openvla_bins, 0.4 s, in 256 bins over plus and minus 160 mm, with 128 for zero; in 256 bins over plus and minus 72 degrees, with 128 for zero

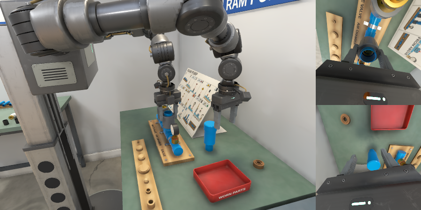R 254 67 659, 6 92 38, -87 23 -43, 71. L 48 54 799, 6 92 38, 96 -17 24, 57. Base. Camera 491, -6 -92 -38

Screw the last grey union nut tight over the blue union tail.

128 128 128 128 128 128 166 128 128 128 133 207 161 119 128 128 128
